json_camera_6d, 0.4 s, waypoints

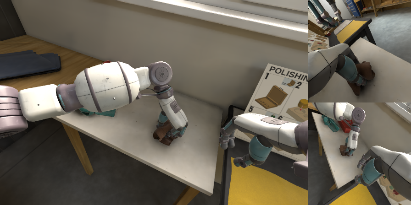R 217 135 403, -11 73 67, -25 -68 69, 30, tips 21 33 153, 30 83 155, 6 83 154. L 59 131 598, -12 73 68, -76 -50 41, 20, tips 22 -13 157, 28 -50 150, 7 -57 150. Base. Camera 514, 11 -73 -68
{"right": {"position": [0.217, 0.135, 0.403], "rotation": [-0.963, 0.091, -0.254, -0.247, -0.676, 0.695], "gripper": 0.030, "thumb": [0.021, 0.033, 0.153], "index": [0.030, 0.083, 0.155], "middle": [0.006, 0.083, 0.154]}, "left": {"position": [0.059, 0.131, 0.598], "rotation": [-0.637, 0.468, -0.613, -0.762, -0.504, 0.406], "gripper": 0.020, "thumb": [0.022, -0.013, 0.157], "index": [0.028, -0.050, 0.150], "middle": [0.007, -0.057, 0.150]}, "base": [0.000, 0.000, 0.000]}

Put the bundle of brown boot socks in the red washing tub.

{"right": {"position": [0.217, 0.136, 0.403], "rotation": [-0.963, 0.091, -0.254, -0.247, -0.676, 0.695], "gripper": 0.030, "thumb": [0.021, 0.033, 0.153], "index": [0.030, 0.084, 0.155], "middle": [0.006, 0.083, 0.154]}, "left": {"position": [0.060, 0.130, 0.596], "rotation": [-0.637, 0.468, -0.613, -0.762, -0.503, 0.407], "gripper": 0.004, "thumb": [0.023, -0.028, 0.157], "index": [0.029, -0.041, 0.145], "middle": [0.007, -0.054, 0.149]}, "base": [0.000, 0.000, 0.000]}
